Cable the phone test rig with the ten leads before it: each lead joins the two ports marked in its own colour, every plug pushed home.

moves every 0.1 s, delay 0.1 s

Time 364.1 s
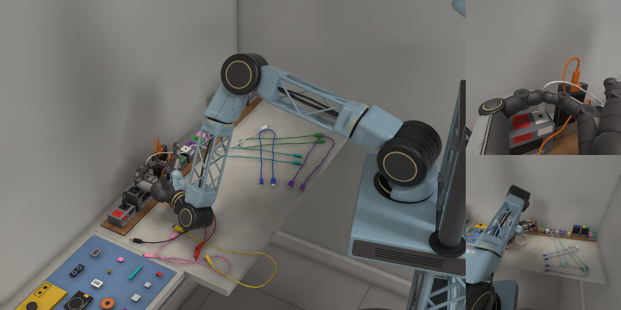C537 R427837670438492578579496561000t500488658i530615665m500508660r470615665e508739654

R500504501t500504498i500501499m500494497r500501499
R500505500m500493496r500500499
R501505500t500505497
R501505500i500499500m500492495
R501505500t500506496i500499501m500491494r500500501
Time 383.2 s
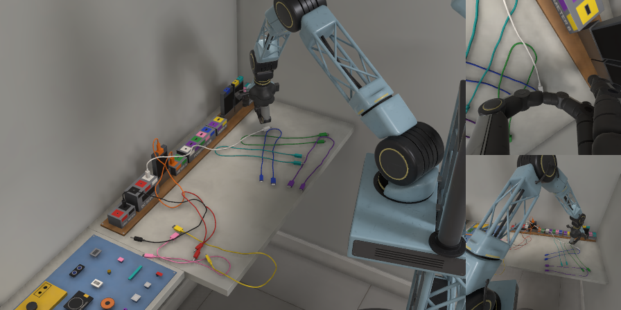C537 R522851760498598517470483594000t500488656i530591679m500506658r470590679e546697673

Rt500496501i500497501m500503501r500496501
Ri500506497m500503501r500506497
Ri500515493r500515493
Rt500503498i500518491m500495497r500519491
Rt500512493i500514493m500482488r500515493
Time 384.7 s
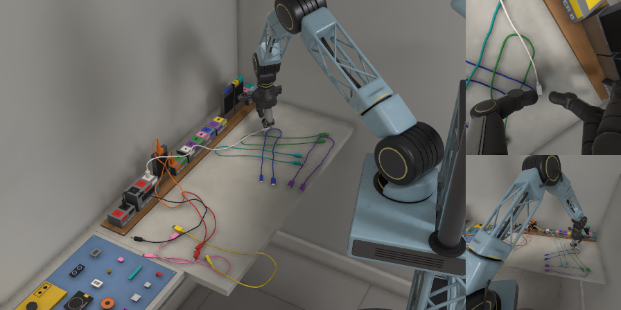C537 R524855763498598517470483594018t500478657i530624657m500519660r470625657e547700676

hold
Rt500501501m500499500
hold
Rt500501500
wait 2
R498505498498505500500m500498499
R497510497497510499500t500503498i500497503m500494497r500496503
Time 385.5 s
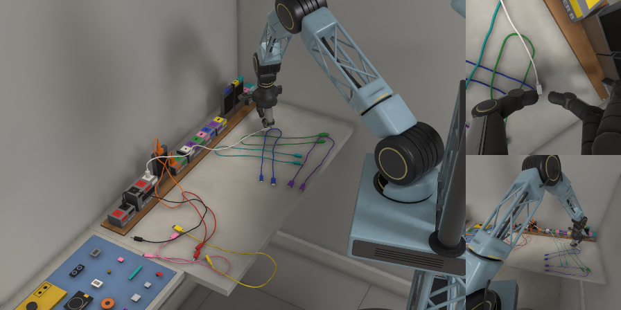C537 R525855763498598517470483594016t500479658i530624657m500518660r470625657e546701676

R496513497496512499500t500501499i500500499m500498499r500500501
R496512497496512499500t500501500m500501501
R498512497497510500500t500500501
R497513497498508500500i500503497
R499512498498506500500i500503497
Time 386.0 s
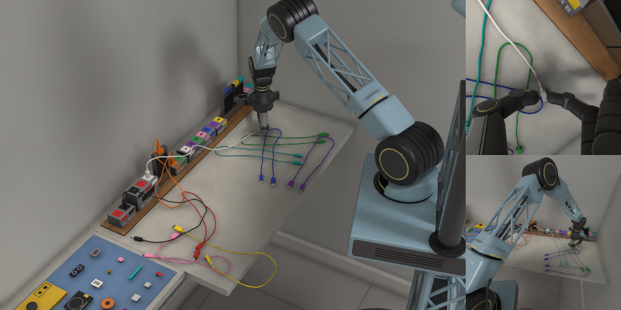C537 R523862761502599511490489599013t500480658i530620661m500517660r470624657e540708677

R500510500i500503497
R500508501
R500507500i500506495
R500506499
R500505500i500505496
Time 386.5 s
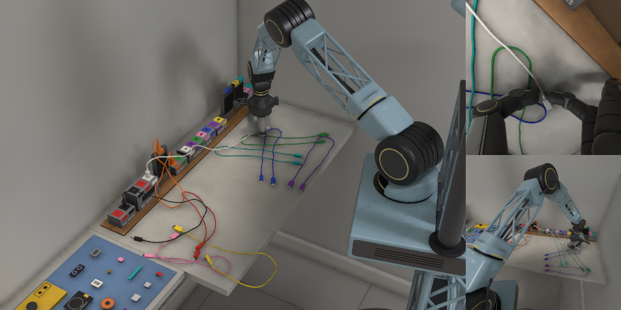C537 R523867761503600509493491599013t500480658i530620661m500517660r470624657e539712678

R500504500i500503497
R500504500
hold
hold
Rt500499502
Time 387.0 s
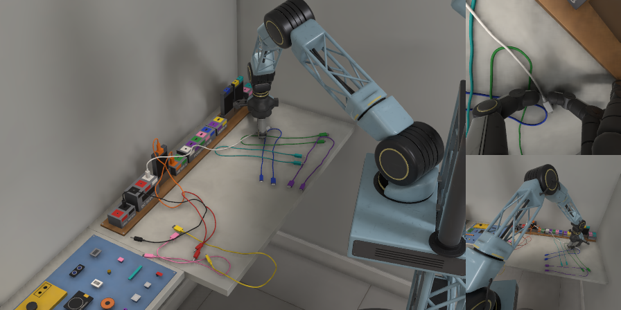C537 R523867761502600509493491599013t500481657i530625657m500517660r470624657e539712679

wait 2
R500501501
R500499501t500500502m500498500
Rt500504501m500495500
Rt500505500m500495500
Rt500505500m500495500
Rt500504500m500495500
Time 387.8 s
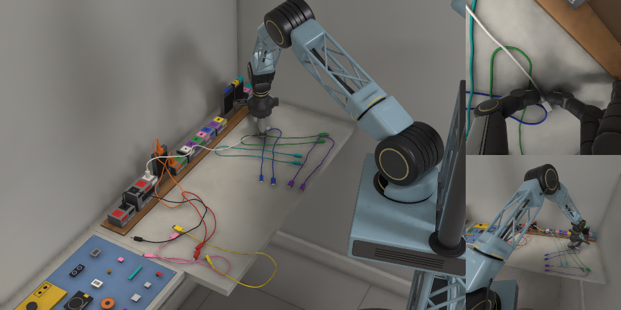C537 R523867761502600509493491599006t500484658i530625657m500513660r470624657e539712678

Rt500504500m500495500
Rt500504500m500495500
Rt500505500m500500499
Rt500503498i500499501m500494497
Rt500503497i500497503m500493496r500497503
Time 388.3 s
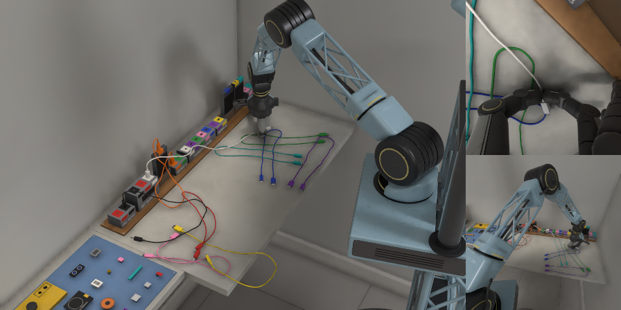C537 R523867761502600509493491599000t500487659i530625657m500510661r470624657e539712678

Ri500495504r500496504
R501498500r500495504
R501495500r500498502
R500492500i500498501
R500490500r500498501
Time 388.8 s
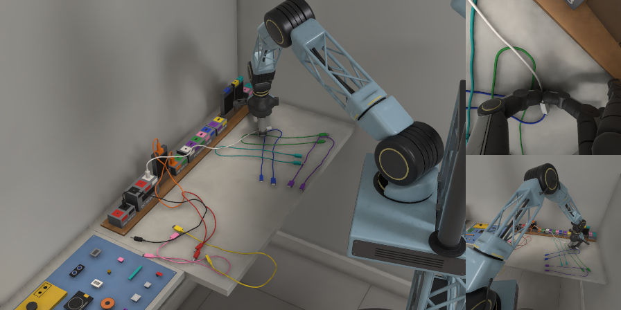C537 R523866761502600509493491599000t500487658i530619661m500508660r470621661e540711678

R500487500i500499501r500499500
R500483500
R500480500r500499500
R500479499
R500481499
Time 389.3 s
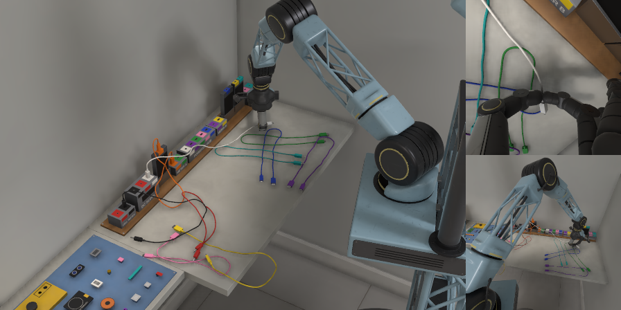C537 R523858761502600509494491599000t500487658i530618662m500508660r470618662e541705675

R499483500
R500491500500500499500
R500496500
hold
hold
